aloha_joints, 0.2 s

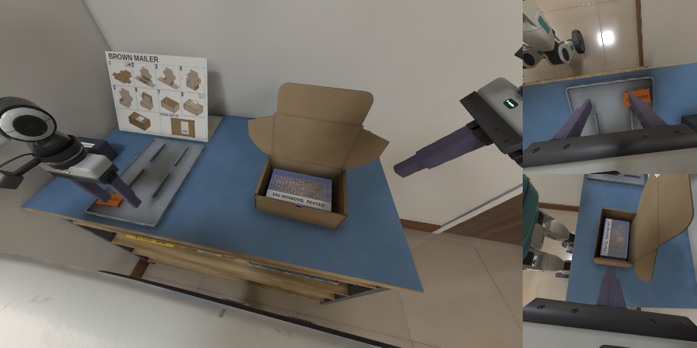R joints 128 62 -117 106 -54 74 -48, 434 -217 213, 5 43 -90, 100 -7 2, 0. L joints 90 98 -95 119 88 -85 23, 316 460 53, 1 0 -100, -2 100 0, 87. Torso joints 313. Base. Head 12 50. Camera 145 16 477, 63 13 -77, 21 -98 0
[1.566, 1.703, -1.654, 2.074, 1.529, -1.488, 0.396, 0.68, 2.231, 1.090, -2.040, 1.858, -0.943, 1.291, -0.835, 0.00, 0.313, 0.000, 0.000, 0.000, 0.210, 0.874]

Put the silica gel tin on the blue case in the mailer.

[1.554, 1.701, -1.643, 2.048, 1.526, -1.490, 0.191, 0.63, 2.231, 1.089, -2.040, 1.858, -0.943, 1.291, -0.835, 0.00, 0.313, 0.000, 0.000, 0.000, 0.209, 0.874]
